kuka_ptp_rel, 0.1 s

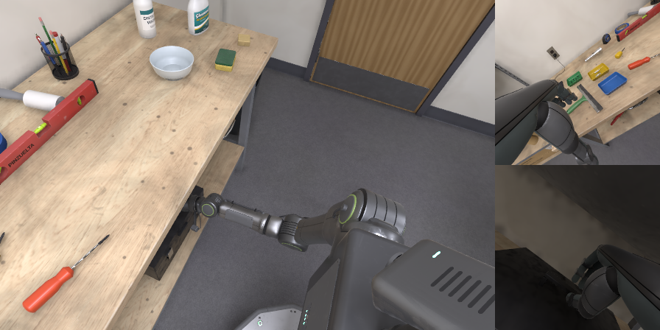R joints 10 17 74 44 -15 -29, 714 -363 467, 55 5 -83, 83 9 55, 21, tips 19 31 147, 24 71 148, 3 68 148, -15 68 144, -33 69 130. L joints 23 135 124 118 -55 38, 442 407 1131, 0 0 -100, -100 0 0, 114, tips 18 13 147, 25 -124 148, 5 -124 149, -15 -125 145, -33 -123 122. Torso joints 529. Camera 269 130 1610, 14 -59 -79, -93 -35 10

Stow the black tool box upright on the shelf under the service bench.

R: PTP_REL {A1 -2.51, A2 0.37, A3 4.08, A4 -2.31, A5 -1.29, A6 2.83}
R: GRIP(44.8)
R: SET_thumb({thumb_x 0.2, thumb_y -4.0, thumb_z 0.5})
R: SET_index({index_x 0.5, index_y 1.9, index_z 0.6})
R: SET_middle({middle_x 0.5, middle_y 2.9, middle_z 0.5})
R: SET_ring({ring_x 0.0, ring_y 3.1, ring_z 0.0})
R: SET_little({little_x 0.2, little_y 3.7, little_z 0.0})
L: PTP_REL {A1 0.04, A2 -0.06, A3 -0.01, A4 -0.04, A5 -0.06, A6 0.02}
